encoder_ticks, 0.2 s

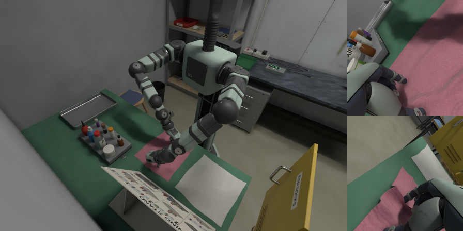R joints 82 8 70 95 34 -1 -107, 358 117 13, 0 0 -100, -18 98 0, 33, tips 12 6 105, 12 68 106, 5 37 58, -9 34 52. L joints 100 27 33 79 1 -28 -99, 531 139 13, 0 0 -100, -19 98 0, 32, tips 13 -12 105, 13 -78 107, 5 -37 60, -8 -34 53. Torso joints 745. Base. Camera 796 539 801, -50 -53 -68, -75 66 4
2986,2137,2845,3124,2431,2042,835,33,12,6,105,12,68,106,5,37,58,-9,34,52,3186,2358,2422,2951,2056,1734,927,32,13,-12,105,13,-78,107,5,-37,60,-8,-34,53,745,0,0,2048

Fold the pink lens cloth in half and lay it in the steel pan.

2984,2136,2841,3120,2432,2040,834,11,14,23,103,14,53,104,5,37,56,-9,34,50,3181,2356,2421,2945,2057,1733,927,14,14,-24,103,14,-62,106,5,-37,58,-8,-34,51,744,0,0,2048
